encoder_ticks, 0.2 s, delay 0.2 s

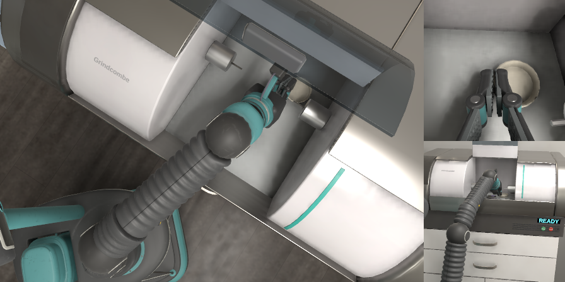R joints -27 11 54 5 63 160, 611 305 1058, 66 43 -61, 65 -73 19, 2. Torso joints 138. Camera 403 108 1905, 3 13 -99, 98 -21 1
1738,2169,2664,2108,2765,3870,2,138

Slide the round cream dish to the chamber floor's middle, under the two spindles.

1689,2116,2703,2066,2796,3913,0,138
